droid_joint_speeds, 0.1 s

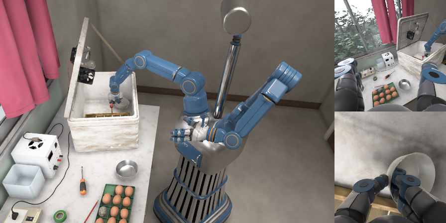R joints 69 59 1 68 140 -30 -18, 216 -722 96, -11 -23 -97, -95 32 3, 0, tips 0 -13 116, 15 10 120, -15 9 120. L joints 12 0 -4 138 82 64 -61, 384 93 574, 44 -89 -10, -89 -42 -15, 115, tips 0 72 116, 15 -71 117, -15 -71 117. Torso joints 265. Camera 1001 629 1357, -53 -54 -65, -75 65 7

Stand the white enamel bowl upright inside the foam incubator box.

[0.02, 0.20, 0.00, -0.15, -0.03, 0.04, 0.01, 1.00, 0.000, 0.000, 0.000, 0.000, 0.000, 0.000, 0.000, 0.000, 0.000, -0.01, -0.01, 0.01, 0.01, 0.01, -0.01, 0.00, 0.00, 0.000, 0.000, 0.000, 0.000, 0.000, 0.000, 0.000, 0.000, 0.000, 0.000]
